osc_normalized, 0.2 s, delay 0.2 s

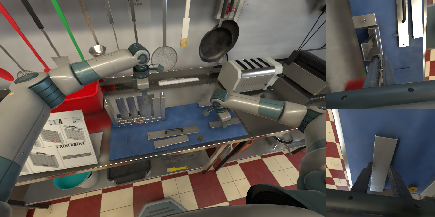R 515 -473 37, -1 -40 -92, 100 -1 0, 41. L 632 -24 206, 0 0 -100, -100 1 0, 8. Base. Head -12 49. Camera 134 -18 709, 64 -13 -76, -20 -98 0

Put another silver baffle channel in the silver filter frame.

[-0.003, 0.248, 0.130, 0.143, -0.043, -0.090, 0.51, -0.037, 0.005, 0.121, -0.037, 0.066, 0.105, 0.77, 0.000, 0.000, 0.000, 0.000, 0.000]
